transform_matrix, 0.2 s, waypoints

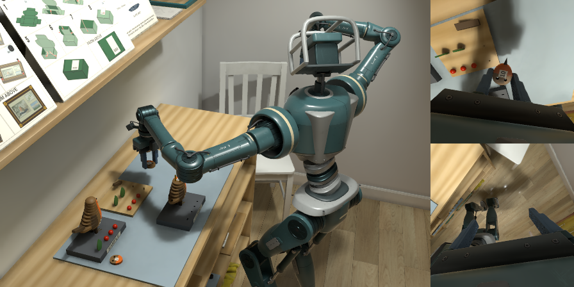R 287 -302 1187, 0 0 -100, 0 -100 0, 110. L 410 484 971, 0 0 -100, 3 -100 0, 38. Base. Camera -827 1312 1979, 62 -58 -53, -68 -74 2
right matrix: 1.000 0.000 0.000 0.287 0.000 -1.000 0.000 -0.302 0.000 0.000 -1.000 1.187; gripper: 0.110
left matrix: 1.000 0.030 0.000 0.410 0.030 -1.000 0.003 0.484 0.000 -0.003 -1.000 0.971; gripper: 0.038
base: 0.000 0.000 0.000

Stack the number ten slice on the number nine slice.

left matrix: 0.969 -0.247 0.001 0.373 -0.247 -0.969 0.003 0.484 0.000 -0.003 -1.000 0.994; gripper: 0.029
